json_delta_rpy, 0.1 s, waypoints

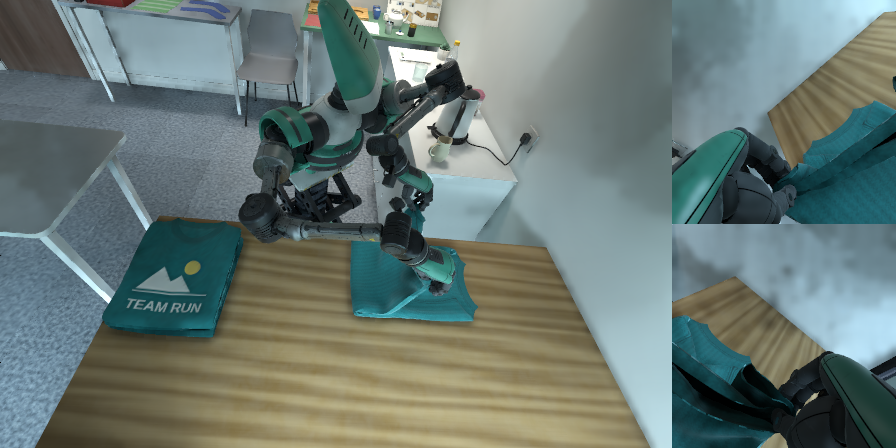R 640 -200 221, 7 8 -99, 66 75 11, 0, tips 17 46 121, 21 60 126, 3 57 125, -12 52 122, -27 54 110. L 472 -44 223, 11 9 -99, -73 -67 -14, 0, tips 17 -46 121, 21 -60 126, 4 -58 125, -13 -53 122, -27 -55 110. Base. Camera 727 -649 829, -43 48 -76, 66 75 10

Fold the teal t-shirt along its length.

{"right": {"position": {"x": 11.8, "y": 14.0, "z": -30.6}, "thumb": {"thumb_x": 1.3, "thumb_y": 19.8, "thumb_z": -10.0}, "index": {"index_x": -1.1, "index_y": -19.1, "index_z": -8.1}, "middle": {"middle_x": 0.8, "middle_y": -8.7, "middle_z": -4.1}, "ring": {"ring_x": 0.0, "ring_y": -0.1, "ring_z": 0.0}, "little": {"little_x": 0.2, "little_y": 0.8, "little_z": 0.0}}, "left": {"position": {"x": 11.7, "y": 14.8, "z": -30.8}, "rotation": {"roll": -0.1, "pitch": 0.0, "yaw": 0.0}, "thumb": {"thumb_x": 2.0, "thumb_y": -19.9, "thumb_z": -10.1}, "index": {"index_x": -1.3, "index_y": 18.3, "index_z": -7.2}, "middle": {"middle_x": 0.5, "middle_y": 8.7, "middle_z": -4.0}, "ring": {"ring_x": 0.0, "ring_y": -0.8, "ring_z": 0.0}, "little": {"little_x": -0.8, "little_y": -0.9, "little_z": 0.0}}, "base": {"forward": 0.7, "left": 0.6, "turn_left": 0.0}}
